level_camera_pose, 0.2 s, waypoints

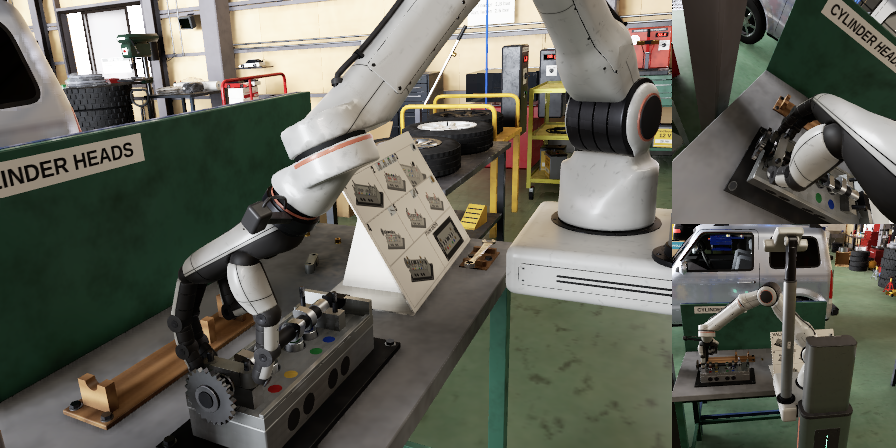R -150 356 622, -4 100 -9, -88 1 48, 66, tips 21 22 176, 34 110 178, 9 110 178, -14 61 79, -31 59 72. Base. Camera 476, -2 29 96, 100 6 0
R463589406496600491412501548066t500500500i500500500m500500500r500500500l500500500 B500500500

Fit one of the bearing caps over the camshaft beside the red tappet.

R463589406496600491412500548052t499504499i500497500m500497499r499500500l501500500
